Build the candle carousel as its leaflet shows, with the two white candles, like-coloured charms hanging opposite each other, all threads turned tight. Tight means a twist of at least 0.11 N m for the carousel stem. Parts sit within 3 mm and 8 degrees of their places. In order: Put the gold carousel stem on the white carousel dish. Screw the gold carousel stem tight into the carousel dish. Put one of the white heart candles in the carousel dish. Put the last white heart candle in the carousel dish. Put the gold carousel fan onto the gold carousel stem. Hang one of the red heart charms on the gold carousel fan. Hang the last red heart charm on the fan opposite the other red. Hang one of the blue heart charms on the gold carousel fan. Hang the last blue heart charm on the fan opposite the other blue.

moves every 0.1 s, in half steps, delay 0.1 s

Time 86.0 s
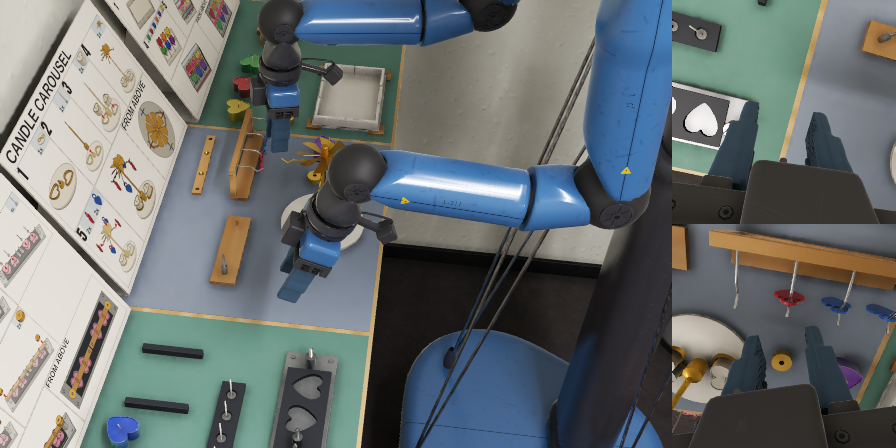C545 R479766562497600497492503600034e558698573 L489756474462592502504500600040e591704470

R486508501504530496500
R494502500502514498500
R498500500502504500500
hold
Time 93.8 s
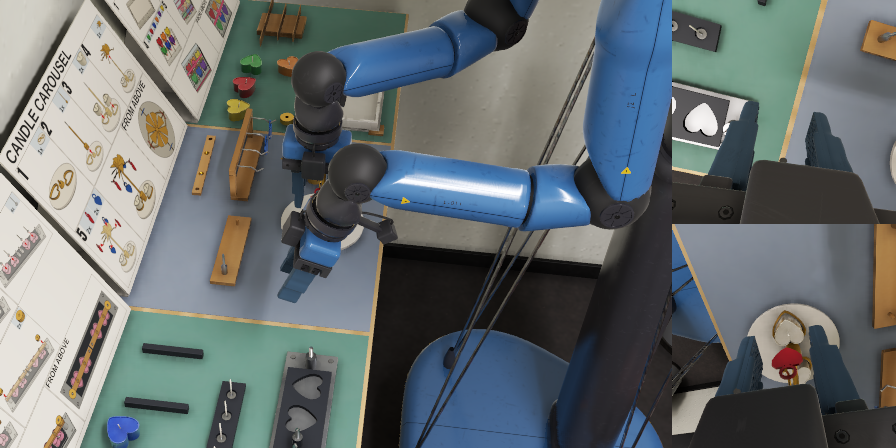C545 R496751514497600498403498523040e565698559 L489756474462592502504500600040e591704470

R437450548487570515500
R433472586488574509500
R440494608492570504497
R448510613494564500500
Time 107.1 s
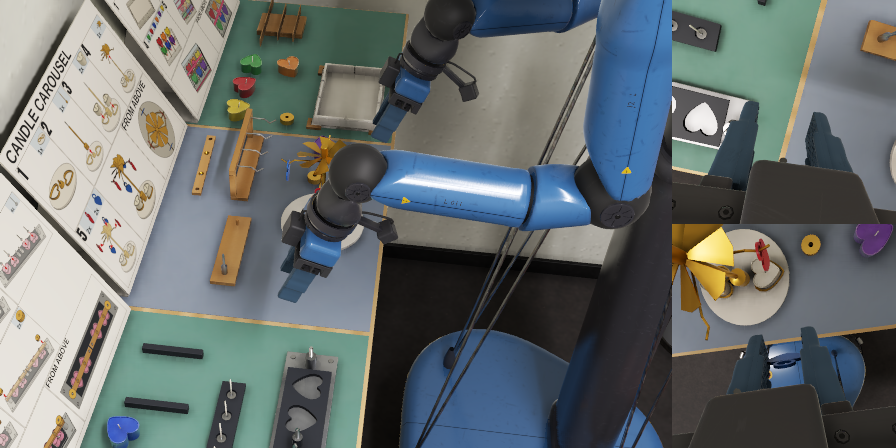C545 R525745545462592496510509599028e612701591 L489755474462592502504500600040e591704470

R488510437506502504500
R478534461508502504500
R473544482508502504500
R478542493506500504500
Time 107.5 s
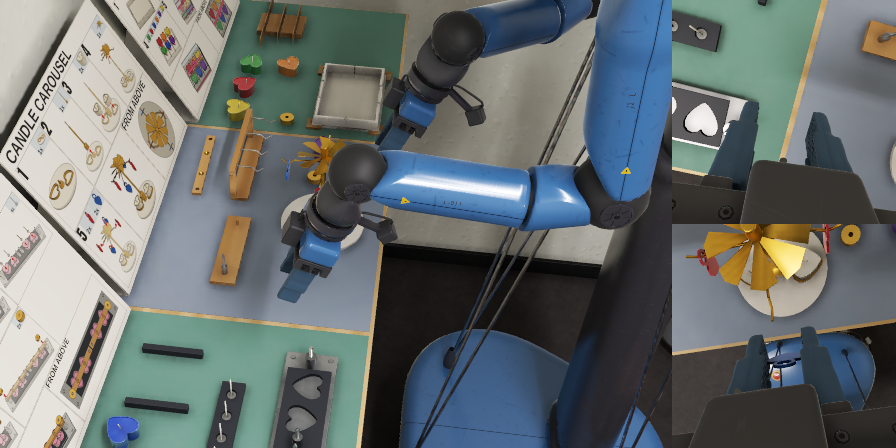C545 R522748534460591502512503599028e603704587 L489756474462592502504500600040e591704470

R484532499504500502500
R490520501502500502500
R494510498
hold
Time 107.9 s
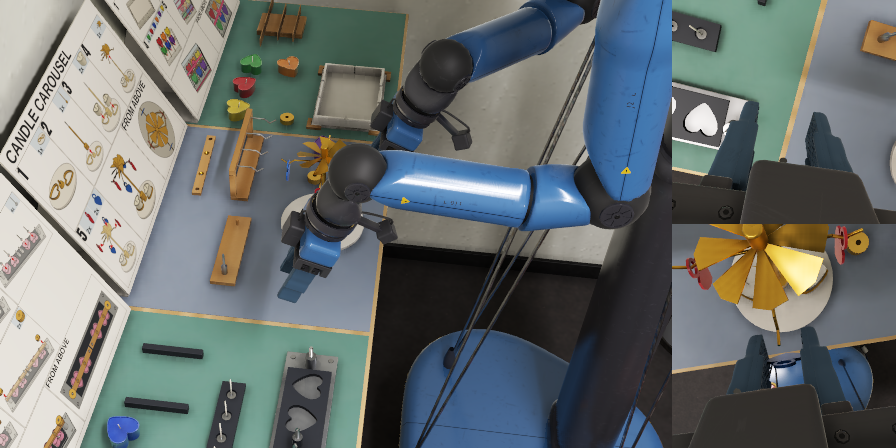C545 R519755533458591505512500599028e601704585 L489755474462592502504500600040e591704470

hold
hold
hold
R496504500502502500500
R490510499
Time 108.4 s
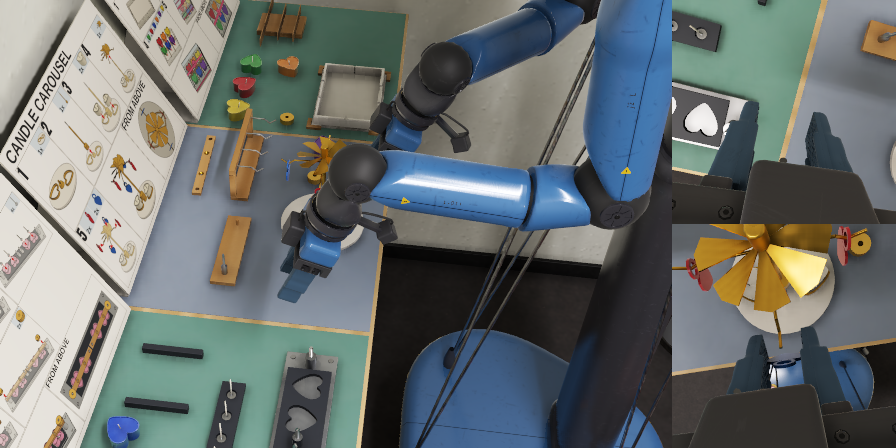C545 R519755533458591505512500599028e601704585 L489755474462592502504500600040e591704470

R486512499
R484512503
R484510503
R486510501
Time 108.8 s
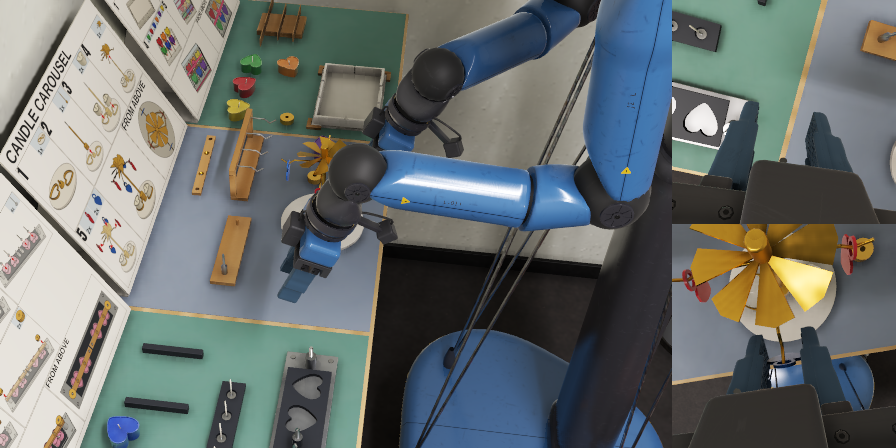C545 R515758533458591506513500599028e599704583 L489756474462592502504500600040e591704470

R490510501
R496508500500500500512
R500504500
hold
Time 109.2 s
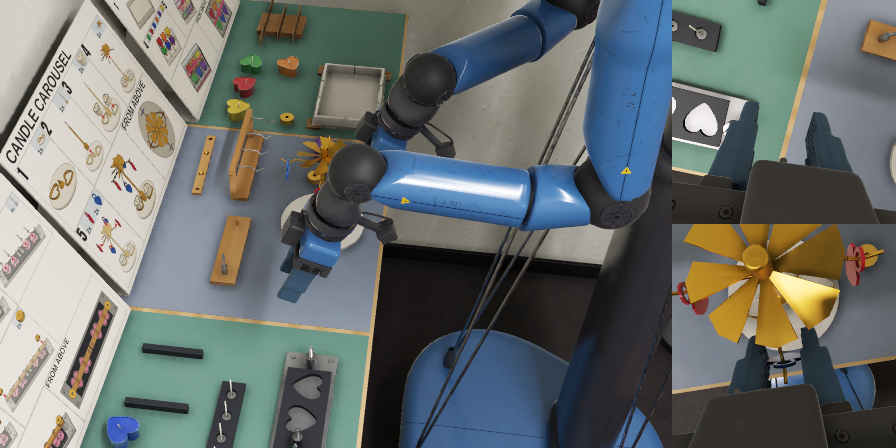C545 R514760533458591506513500599028e599704582 L489755474462592502504500600040e591704470

hold
hold
hold
hold
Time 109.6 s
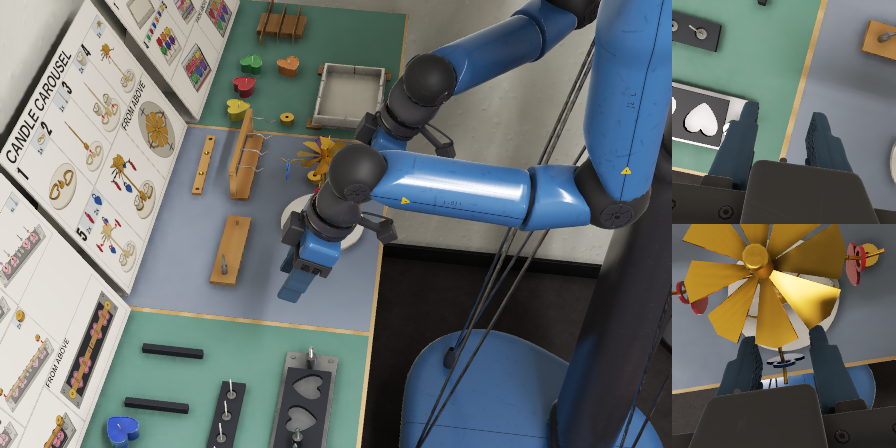C545 R514760533458591506513500599040e599704582 L489755474462592502504500600040e591704470

hold
R514490499
R528480496
R536474496
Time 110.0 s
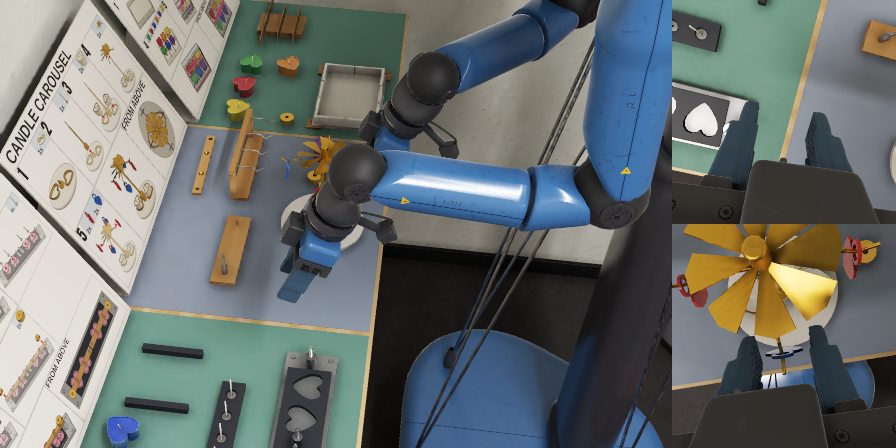C545 R517758533458591506513500599040e600704584 L489756474462592502504500600040e591704470

R540474502498502498520
R544478530486512495500
R541482560473520491500
R511488584473528491500
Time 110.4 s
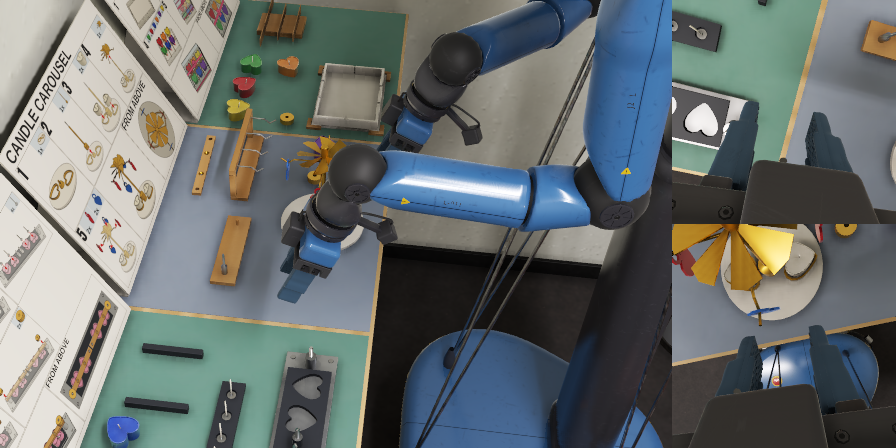C545 R526753539462592499521510597040e610702591 L489756474462592502504499600040e591704470

R476490598480534495500
R450492599488534499500
R433496594494532502500
R427498590496530502500
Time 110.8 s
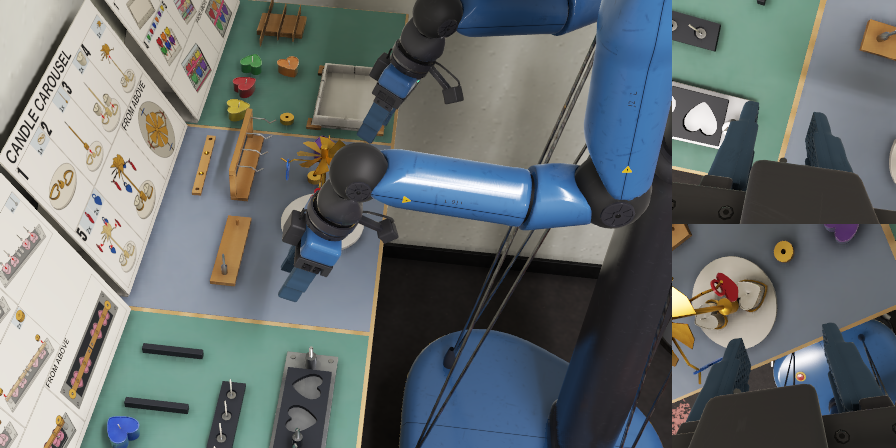C545 R517751561462593498545520587060e616701583 L489755474462592502504500600040e591704470

R429498586498528502500
R440498578498526502500
R456498567496524500500
R471498548496518500500
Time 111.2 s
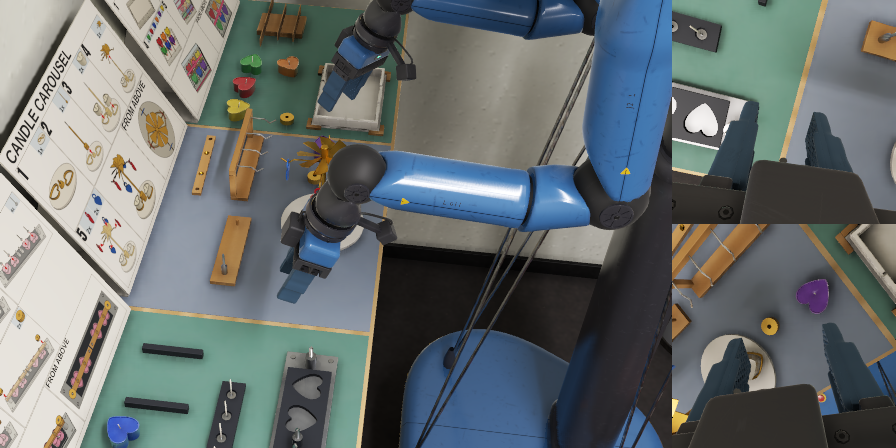C545 R504751578462592502561524575060e607704577 L488756474462592502504500600040e591704469

R482496531498512500500
R491498519500506500500
R494498508
R498500502500502500500
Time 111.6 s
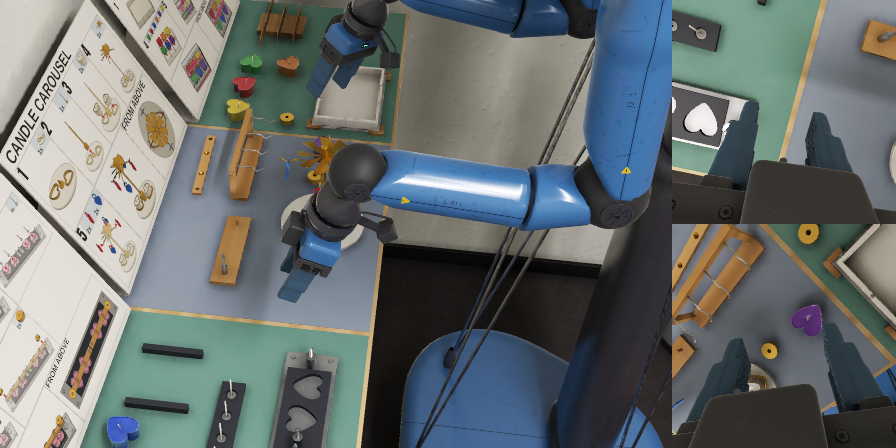C545 R502750583462592503565525572060e604704576 L489755474462592502504500600040e591704470

hold
hold
hold
hold
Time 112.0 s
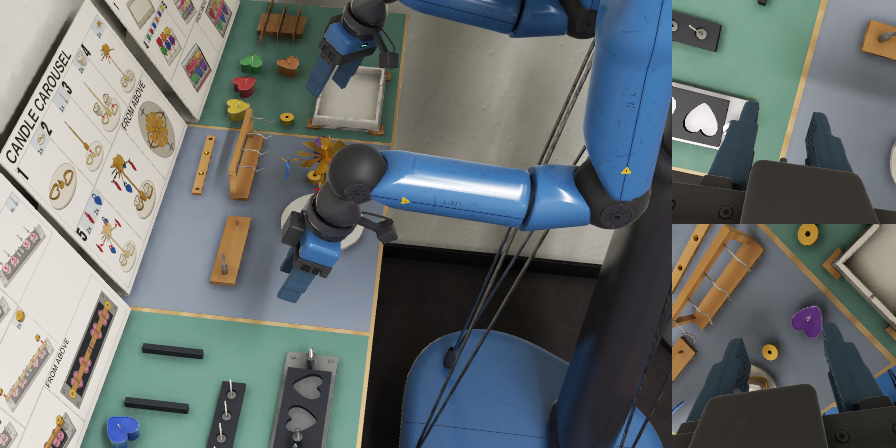C545 R502750583462592503566525571060e604704576 L489755474462592502504500600040e591704470

hold
hold
hold
hold
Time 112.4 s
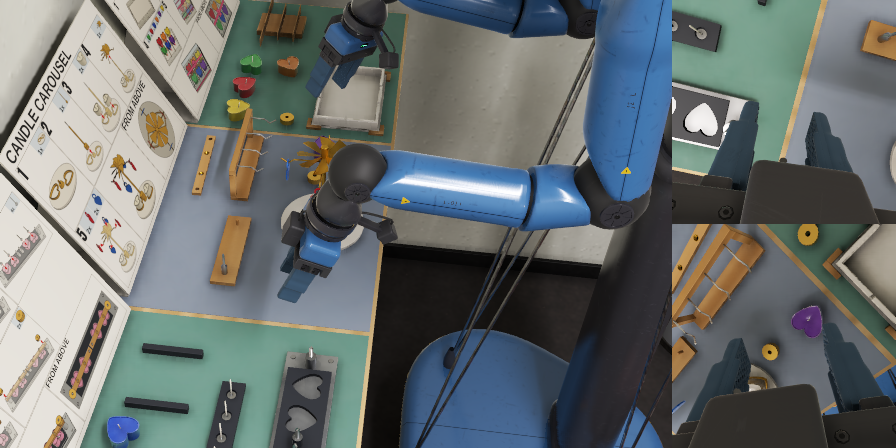C545 R502750583462592503566525571060e604704576 L489755474462592502504500600040e591704470

hold
